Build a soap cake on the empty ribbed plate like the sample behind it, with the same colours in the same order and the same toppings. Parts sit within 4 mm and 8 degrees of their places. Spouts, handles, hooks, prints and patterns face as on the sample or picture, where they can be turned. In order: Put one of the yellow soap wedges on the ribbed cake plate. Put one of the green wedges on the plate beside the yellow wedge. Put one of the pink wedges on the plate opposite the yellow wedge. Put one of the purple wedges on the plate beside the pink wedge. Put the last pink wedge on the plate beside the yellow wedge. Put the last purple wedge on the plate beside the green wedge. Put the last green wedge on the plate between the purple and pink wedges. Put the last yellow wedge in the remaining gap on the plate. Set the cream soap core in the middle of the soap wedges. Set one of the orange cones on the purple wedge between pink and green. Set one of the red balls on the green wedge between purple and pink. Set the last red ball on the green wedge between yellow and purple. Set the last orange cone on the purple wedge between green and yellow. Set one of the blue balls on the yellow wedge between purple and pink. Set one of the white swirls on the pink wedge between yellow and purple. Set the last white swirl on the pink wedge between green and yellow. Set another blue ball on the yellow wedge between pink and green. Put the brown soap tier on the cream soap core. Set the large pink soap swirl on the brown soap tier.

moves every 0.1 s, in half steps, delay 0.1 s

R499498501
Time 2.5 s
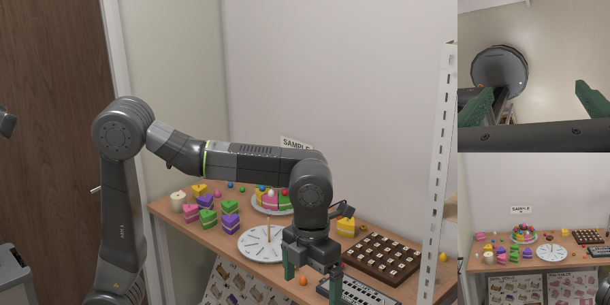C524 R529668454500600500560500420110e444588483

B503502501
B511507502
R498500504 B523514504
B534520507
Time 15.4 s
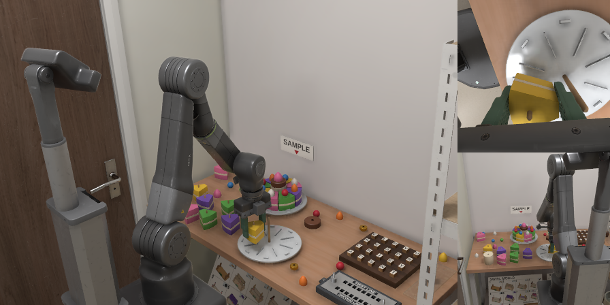C524 R505730603500600500583500556053e465592577

hold
hold
hold
R501498499
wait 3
R496512493500496500500
R492524488500492500500
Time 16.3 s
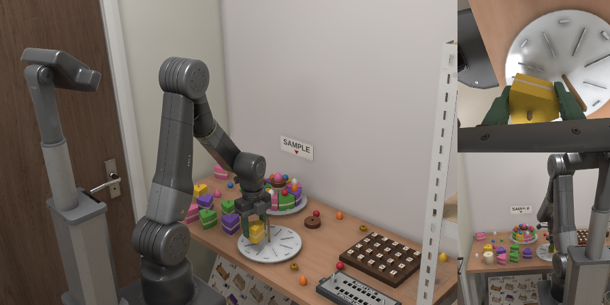C524 R506730603500600500583500556053e465592577

R492538491
R496546496500496500500
R499542499
R499528499500500500500
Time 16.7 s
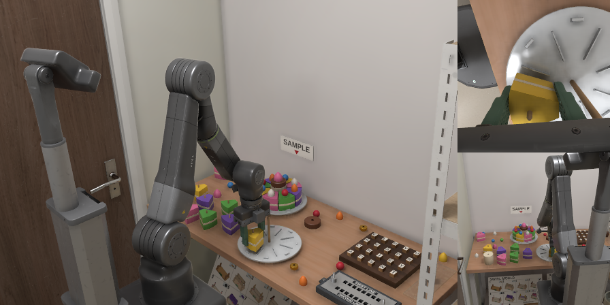C524 R504738602500600500580500560053e470596583

R499522499
R500526497
R500524497
R500520497
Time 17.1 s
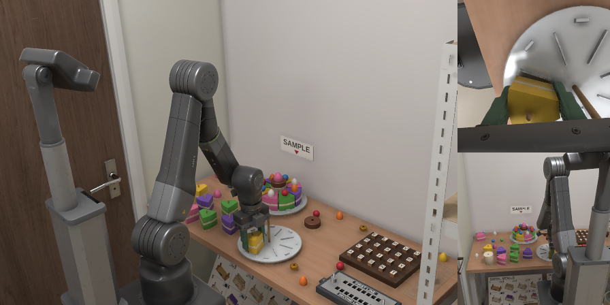C524 R504741602501600500580499560054e472597586

hold
hold
R500508497
R500502497498502504510
R500500497
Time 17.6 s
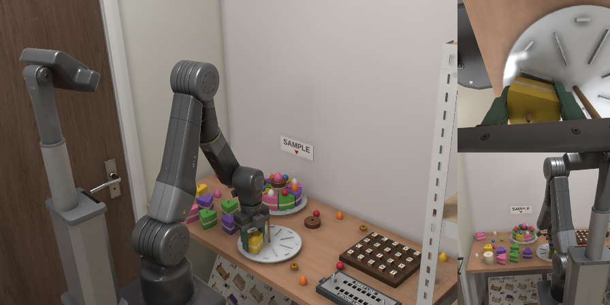C524 R504741602501600500580499560053e472597586

hold
R500500497500500500500
hold
R500488497497498497500
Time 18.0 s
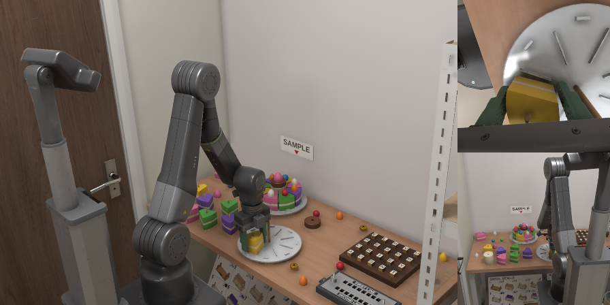C524 R505741602500600499580500560063e472597586

R502478496492496494500
R502476493490494493500
R503480492489494491500
R503488494493496493500
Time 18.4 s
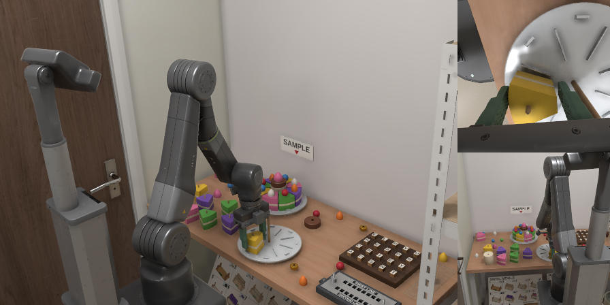C524 R505738601503600495579500562063e469596584

hold
hold
R500500497500500500460
R500498497500500500460
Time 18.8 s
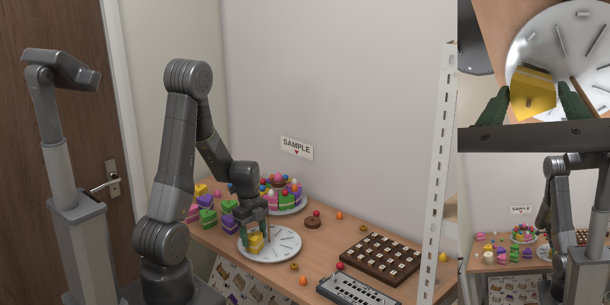C524 R505736601507599492578500563063e467595584

R499498499500500500460
hold
hold
R499500499500500500490
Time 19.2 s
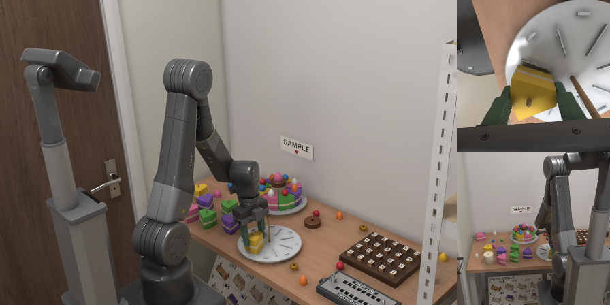C524 R505736601507599492578500563054e467595583

R499500499501500501490
R500496500503502503490
R499492501506506503500
R498490504508510506500
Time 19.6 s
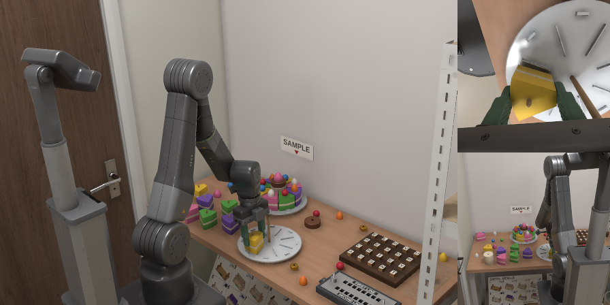C524 R505736601505600493578500562053e467595583

R498490504511512509500
R500494503508508506500
hold
hold
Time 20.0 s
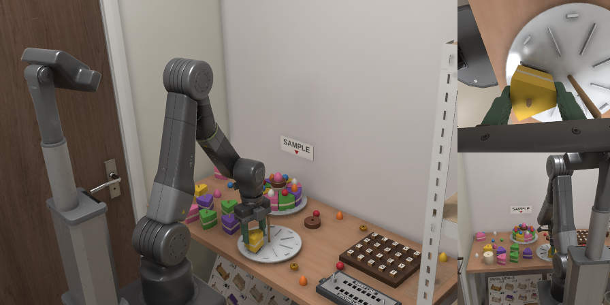C524 R505734602501600499582500557053e468594580

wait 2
R499502499501502501500
R499506499
R501510499
R500512500
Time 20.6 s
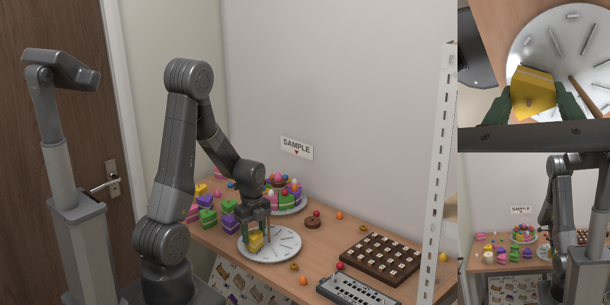C524 R505735602500600500583500556053e468594580

R499508499
R499502499
hold
hold
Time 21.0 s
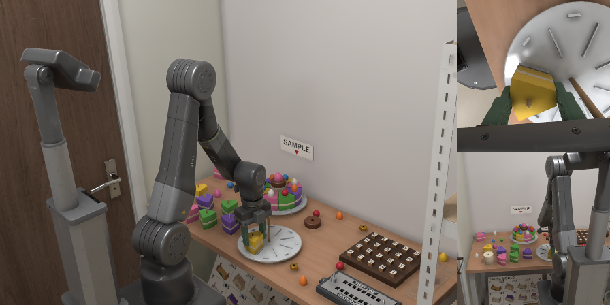C524 R505737602500600499583500556053e470595582

R499502499500500500510
hold
hold
hold
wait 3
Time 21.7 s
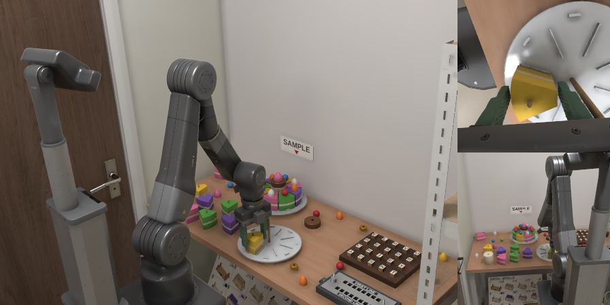C524 R505737602500600499583500556063e470595582

hold
R499478499
R500454500500500500506
R499430501500502500500
R498416507
R491418525500504500500
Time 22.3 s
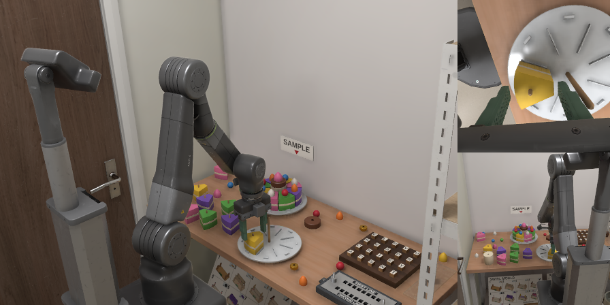C524 R505729602500600499583500556066e464591575

R483432546500506500500
R476458570500506500500
R470482587500506500500
R466504595501506501500
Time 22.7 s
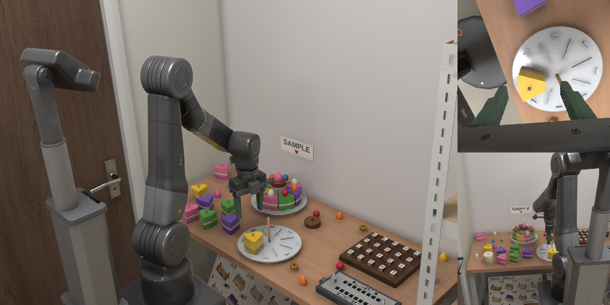C524 R502714611500600499585500553069e456588568

R468516597501506501500
R468524594501506501500
R469530593501506501500
R468534591500506500500
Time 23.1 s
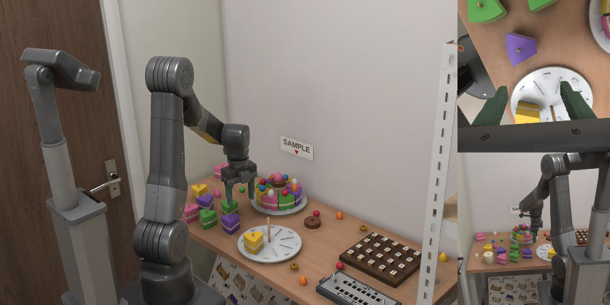C524 R495717632500600499587500549069e456592580

R469534590501508499500
R470532587503508500500
R473528579
R479520565501504501500
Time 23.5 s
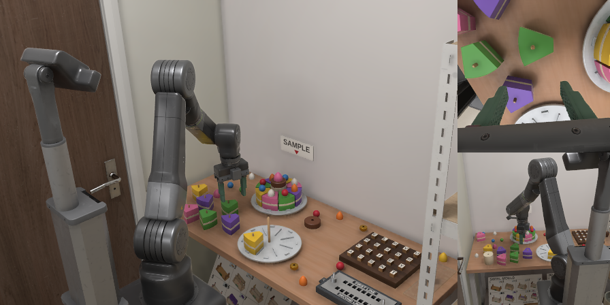C524 R489724651500600499590500544069e456598596

R485512545
R492506521
hold
hold
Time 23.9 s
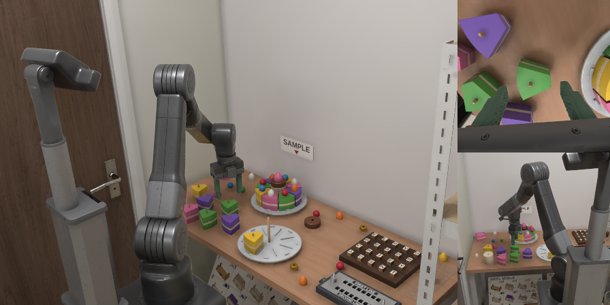C524 R485727662500600499590501543069e456603604

R500496497
R500500497
R500516494501498499500
R503534492
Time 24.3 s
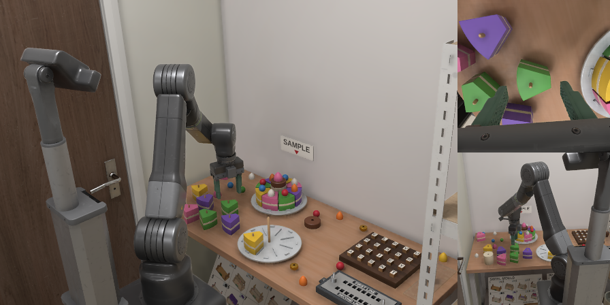C524 R485727662500600500590500543069e456603604

R502546493500498500500
R502550496500498500500
R500542497
R500528497
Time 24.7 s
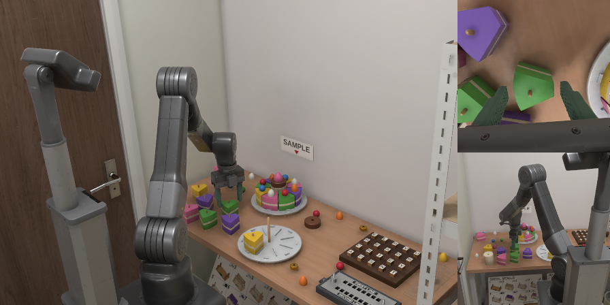C524 R486737661500600500590500544069e457607609

R500512497
hold
R500498497
R500498497500500500460
R500498497500500500460
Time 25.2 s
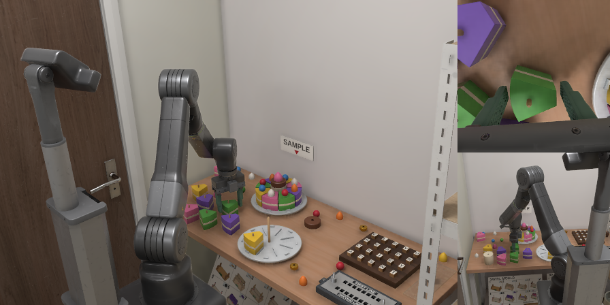C524 R486741661500600500590500544069e458609612

R499498499500500500460
hold
R500498497500500500460
R500498497500500500490
R500498497500500500490
R500498497500500500490
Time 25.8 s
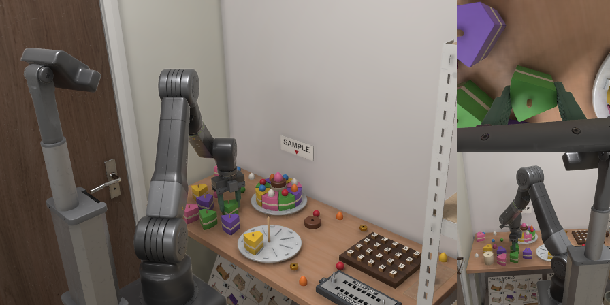C524 R486741661500600500590500544053e458609612

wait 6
R499498496
hold
hold
hold
R502476496500504500500
R503454492500508500500
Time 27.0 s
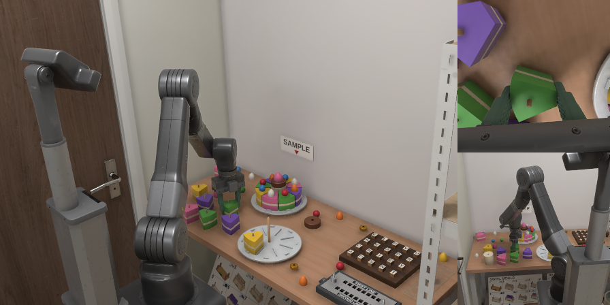C524 R486741661500600500590500544053e458609612

R506436475503518500500
R512428455500526500500
R523432434500528500500
R530446419500530500500
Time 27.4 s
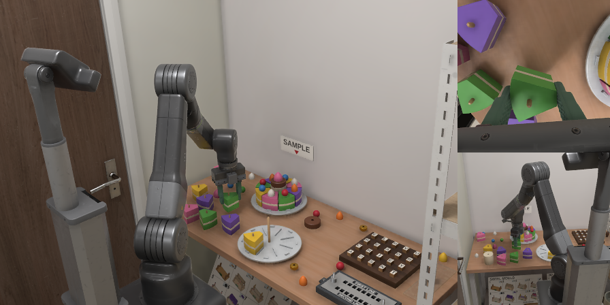C524 R487729656500600500594500533053e456602602

R532462409500532500500
R532472406500530500500
R532480403500530500500
R534486402499530499500
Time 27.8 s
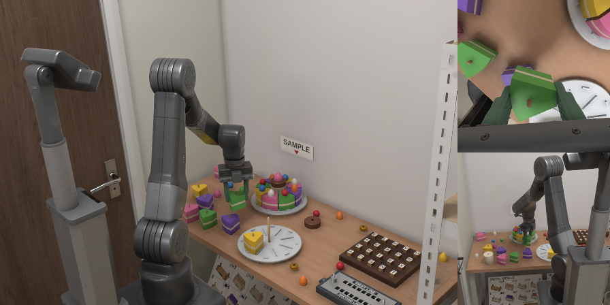C524 R494720638500600501599500511053e457594586

R532494406499530499500
R530500416500528500500
R524502433499522501500
R517504451497514500500
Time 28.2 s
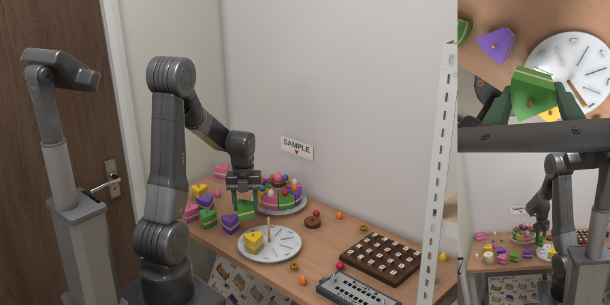C524 R500718619500600501599500489053e458590574

R508502473499508499500
hold
hold
hold
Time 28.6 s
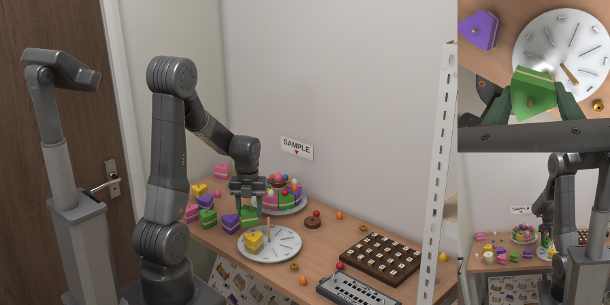C524 R503719612500600500598500481053e458590572

hold
hold
R500500500
hold
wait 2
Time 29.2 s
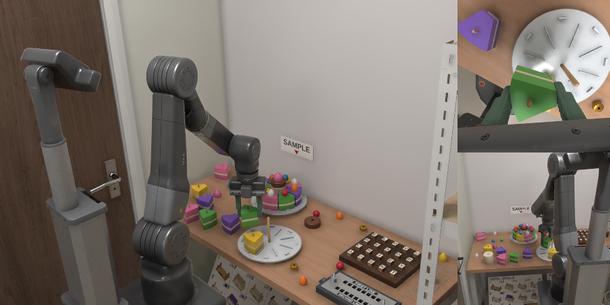C524 R503719612500600500598500482053e459590572

R500518500
R501538501
R501556501
R500562500
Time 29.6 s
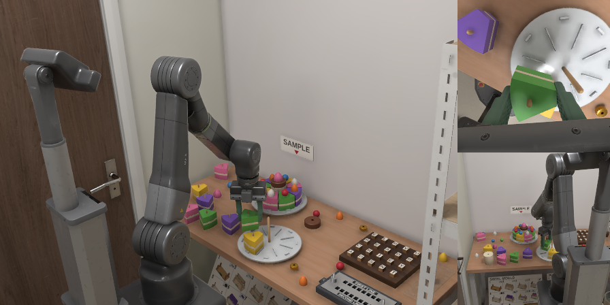C524 R503725612500600500598500482053e461591576

R499554499
R499538499
R499524499
R499516499
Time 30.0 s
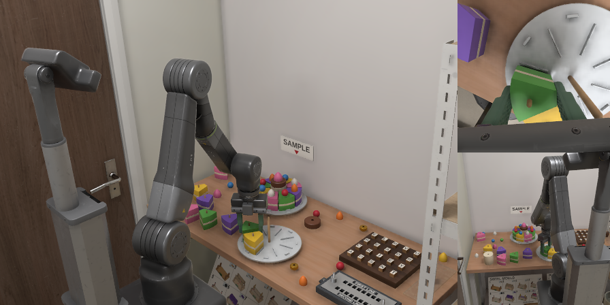C524 R503735613500600500598500482053e467595585

hold
hold
R500500497
hold
R499500499500500500510
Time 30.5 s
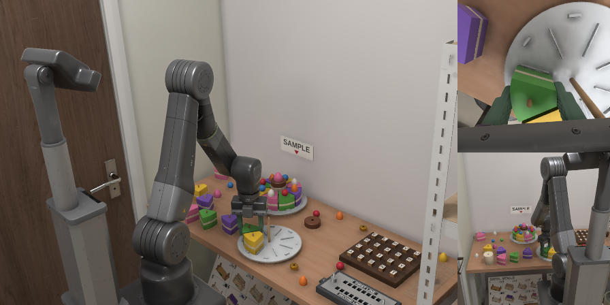C524 R503737612500600500598500482053e468597587

hold
hold
hold
hold
hold
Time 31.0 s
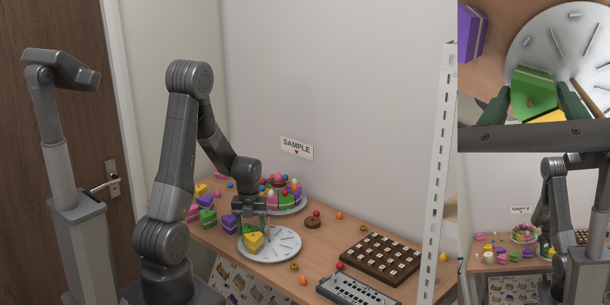C524 R503737612500600500598500482063e468597587

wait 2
R501476499
R497452500500498500500
R486440511500496500500
R468446525500492500507
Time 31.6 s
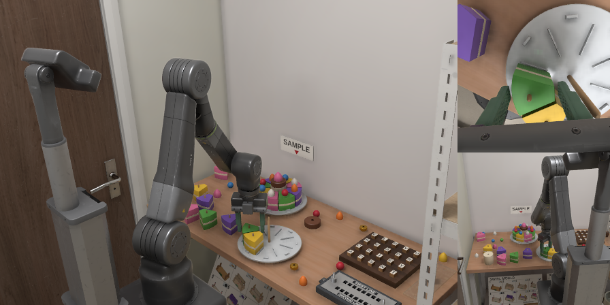C524 R503732613500600500598500482063e465594583

R447460545500488500500
R426476562500488500500
R416490571500486500500
R415500573500486500500
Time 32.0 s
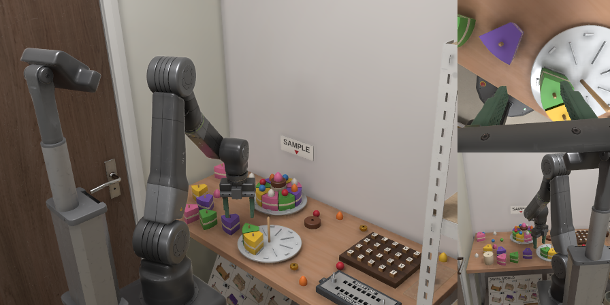C524 R492724622500600500599500489070e456591579

R415506573501486501500
R415510573501484501500
R415512573501484501500
R415514573501486501500
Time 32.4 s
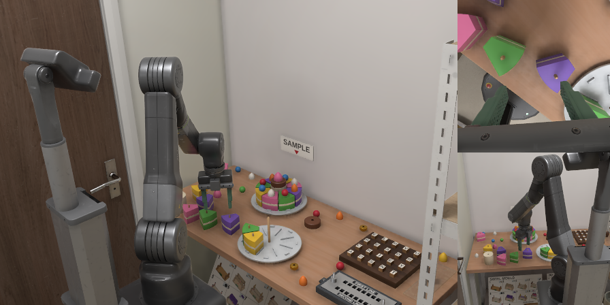C524 R474724638501600500600499501070e449593586

R418514570501486501500
R423514565501486501500
R439512552501490501500
R455508537501492501500
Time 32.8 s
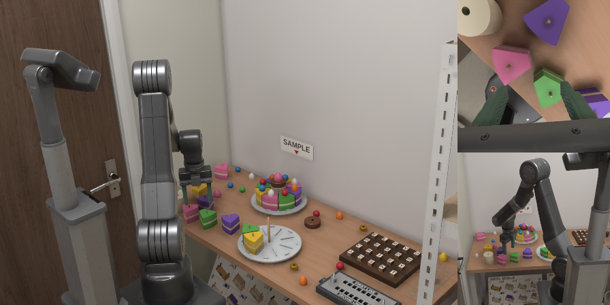C524 R457727653501600500599499511070e441597596

R477502519
R493500504
hold
hold
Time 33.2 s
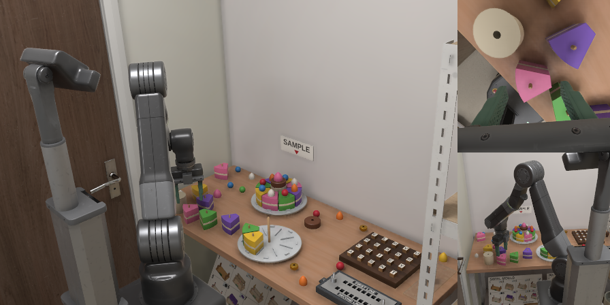C524 R451728658500600500599500515070e439599599

hold
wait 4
R502506496500494500500
R500516494500486500500
R500538494500486500500
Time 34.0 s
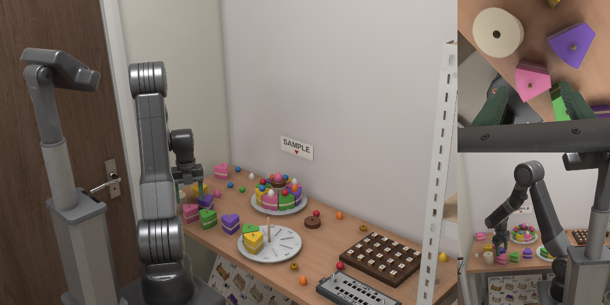C524 R451729658500600500599500516070e439599599

R500554497500492500500
R500548497500496500500
R500532497
R500514497
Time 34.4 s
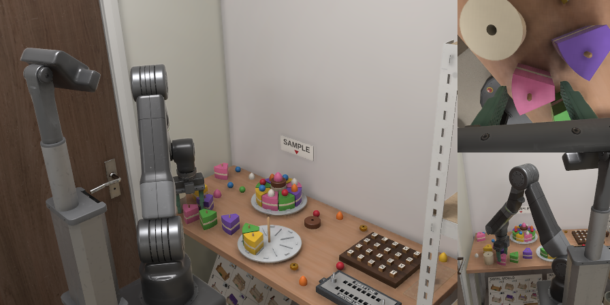C524 R451738658500600500597500523070e438604606

R500504497
hold
R501498499500500500460
R501498499500500500460
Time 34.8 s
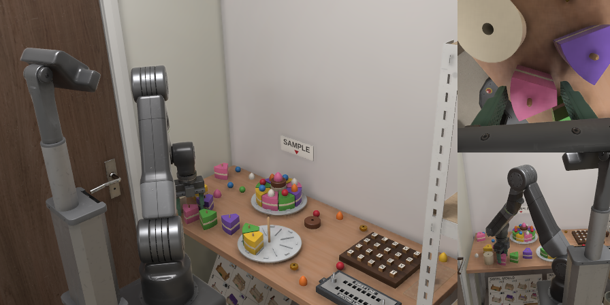C524 R451740657500600500597500523070e438605608

R501500499500500500460
hold
R500498497500500500460
R500498497500500500490
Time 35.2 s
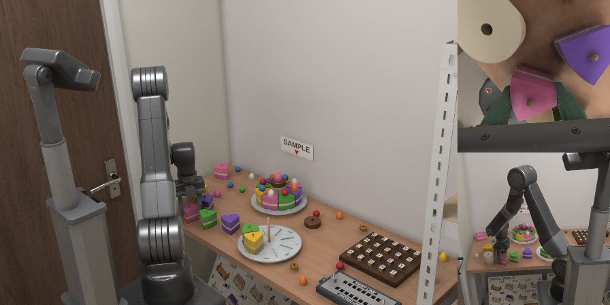C524 R451741657500600500597500523053e438605608

R500498497500500500490
R500498500500500500490
hold
R500498497
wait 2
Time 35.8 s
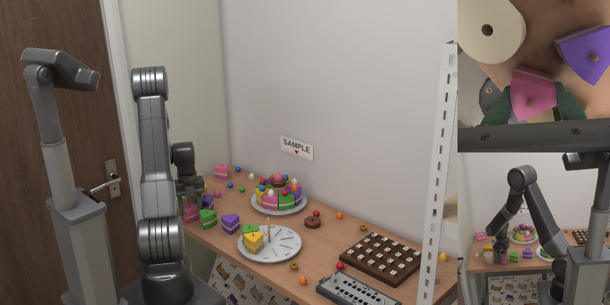C524 R451741658500600500597500523053e438605608

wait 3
R501474499
R501452499500502500500
R502442496500514500500
R504444496500528500500
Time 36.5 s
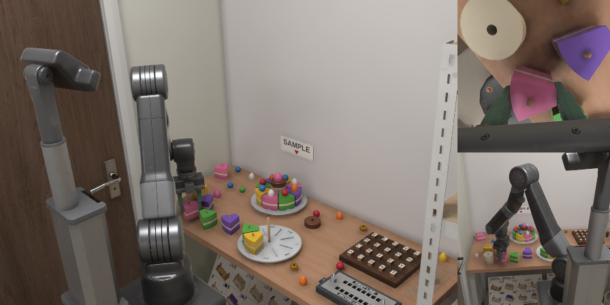C524 R451736657500600500597500523053e438602604

R509444495500536500500
R514444492500538500500
R522446488500538500500
R524448485500538500500
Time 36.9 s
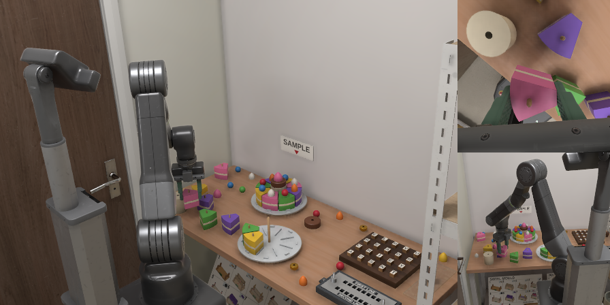C524 R453724657500600500600500499053e440597595

R529452484500540500500
R533456482500538500500
R539460480500538500500
R542464477500538500500
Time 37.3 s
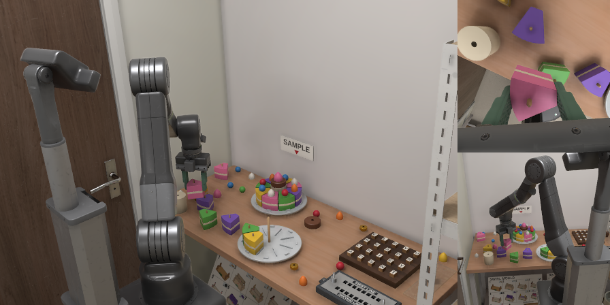C524 R458714653500600500596500471053e442593587

R543468476500538500500
R544470477500538500500
R546474476500538500500
R547476474501538499500
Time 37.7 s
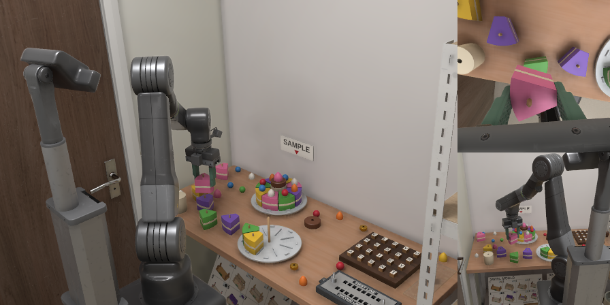C524 R468707649499600500583500445053e445591580

R547480474499538499500
R550482474500538500500
R550484474500538500500
R550486472500538500500
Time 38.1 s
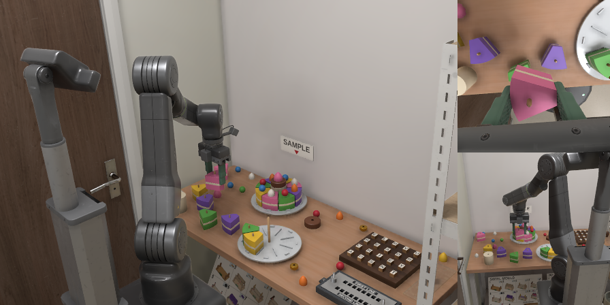C524 R478703644500600500564500423053e448589575

R550490474499538499500
R550492474499538499500
R550494474500538500500
R552496473501538499500
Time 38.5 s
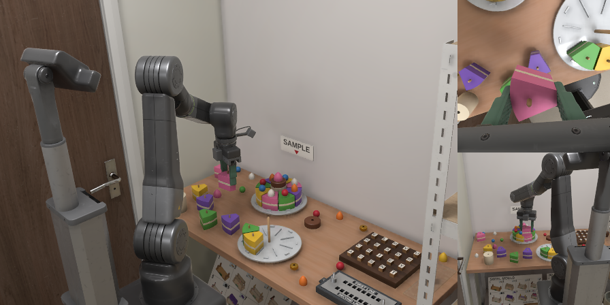C524 R489701638500600500540500408053e451589573

R550500472501538499500
R550502472500538500500
R552506473500540500500
R550508474499538499500
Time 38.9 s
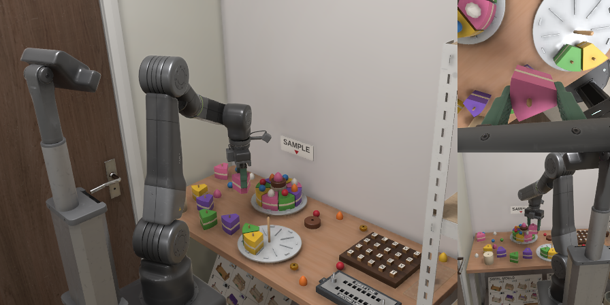C524 R500701633500600500512500401053e454589572

R549510473499538499500
R547512474500538500500
R547516474500538500500
R546520476500538500500
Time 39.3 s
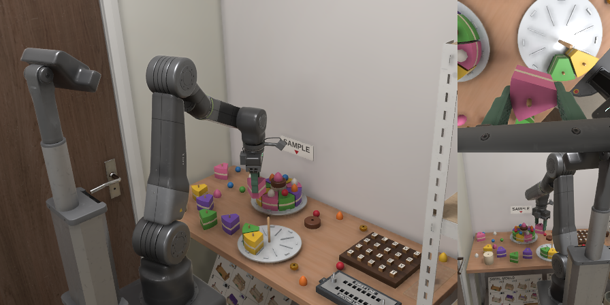C524 R510703627500600500483500401053e459590573

R544524477500538500500
R544528477501538499500
R540532478500538497500
R536536480499538499500
